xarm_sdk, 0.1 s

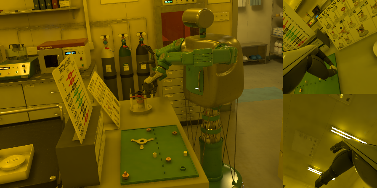R 377 -251 348, 93 0 37, -37 0 93, 96, tips 15 -12 123, 21 106 124, 4 106 125. L 485 93 180, 0 1 -100, -100 -2 0, 3, tips 15 -33 124, 16 -59 125, 7 -45 62. Base. Camera 1128 1519 702, -36 -88 -31, -91 40 -8
right.set_servo_cartesian([376.8, -251.3, 348.2, 68.6, 0.0, 90.0])
right.set_gripper_position(850)
right.move_thumb(15.0, -12.1, 123.1)
right.move_index(21.2, 105.7, 124.2)
right.move_middle(4.0, 106.4, 125.3)
left.set_servo_cartesian([485.0, 93.1, 180.2, -179.8, 0.3, -89.0])
left.set_gripper_position(28)
left.move_thumb(15.2, -33.4, 124.3)
left.move_index(16.4, -58.5, 125.1)
left.move_middle(6.8, -44.7, 62.5)
base.move(0.0, 0.0, 0.0)

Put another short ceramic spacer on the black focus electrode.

right.set_servo_cartesian([376.6, -251.2, 347.4, 68.7, 0.0, 90.0])
right.move_thumb(15.0, -12.0, 123.1)
right.move_index(21.2, 105.6, 124.3)
right.move_middle(4.0, 106.3, 125.3)
left.set_servo_cartesian([475.4, 42.1, 193.2, -180.3, 0.2, -91.0])
left.set_gripper_position(0)
left.move_thumb(16.2, -43.4, 121.3)
left.move_index(17.4, -49.5, 122.1)
left.move_middle(6.8, -44.7, 62.3)
